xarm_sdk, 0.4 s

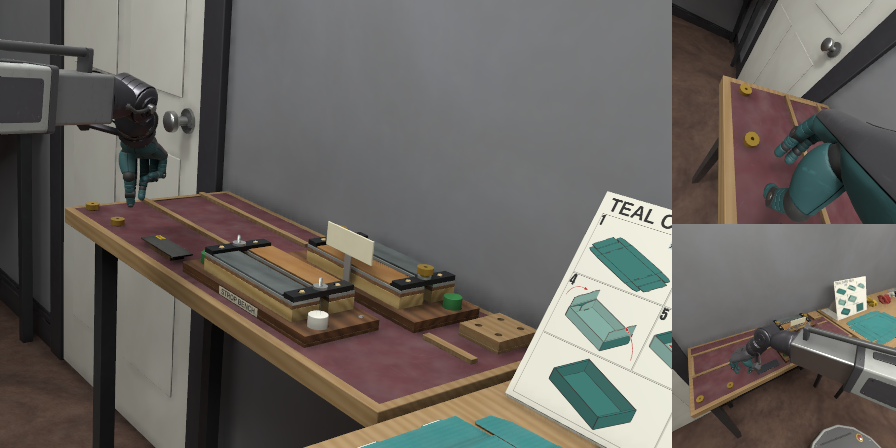R 505 534 77, -1 -1 -100, 39 92 -1, 33, tips 15 23 122, 24 71 123, 6 72 123, -9 31 79, -18 32 71. Base. Camera 200 -1090 527, 39 88 -28, 92 -38 9
arm.set_servo_cartesian([504.7, 534.1, 77.0, -179.6, -0.2, 156.9])
arm.set_gripper_position(301)
arm.move_thumb(15.3, 23.5, 121.9)
arm.move_index(24.0, 71.1, 122.8)
arm.move_middle(6.2, 71.9, 122.9)
arm.move_ring(-8.7, 31.2, 78.9)
arm.move_little(-18.4, 32.5, 70.6)
base.move(0.0, 0.0, 0.0)

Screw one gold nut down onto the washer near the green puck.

arm.set_servo_cartesian([485.3, 630.6, 72.9, -180.1, -0.3, 179.1])
arm.set_gripper_position(305)
arm.move_thumb(15.3, 23.3, 121.9)
arm.move_index(23.6, 71.5, 122.6)
arm.move_middle(5.9, 72.1, 123.0)
arm.move_ring(-9.1, 31.1, 78.2)
arm.move_little(-17.5, 32.0, 70.6)
base.move(0.0, -0.1, 0.0)
